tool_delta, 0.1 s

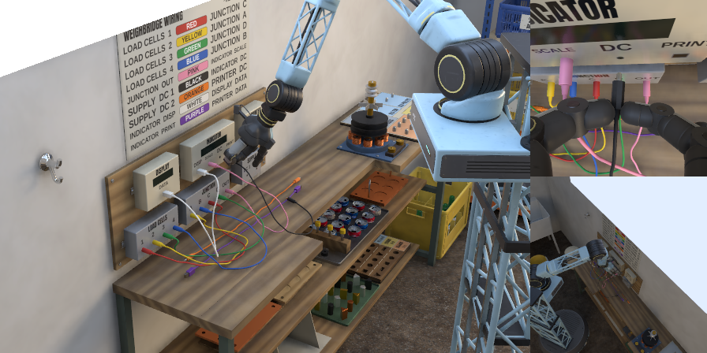R -88 1021 2121, -54 83 17, 53 18 83, 5, tips 0 -16 159, 30 95 176, 0 12 161, -30 94 176. Base. Camera 2041, 0 45 89, 100 -1 0

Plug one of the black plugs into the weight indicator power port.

R500500500500500500496t500513491i500500500m500479486r500500500 B500500500
